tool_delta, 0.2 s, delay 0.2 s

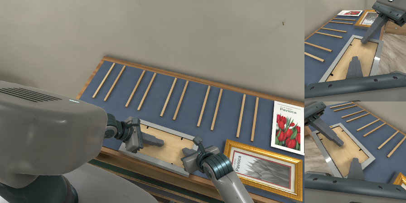R 125 961 514, -26 75 61, 92 -1 40, 0. L 22 961 552, 73 67 12, 15 0 -99, 0. Base. Camera 1004, -1 78 63, 100 1 0

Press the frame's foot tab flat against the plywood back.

R486500511500497500500 L494500504500498500501 B500500500
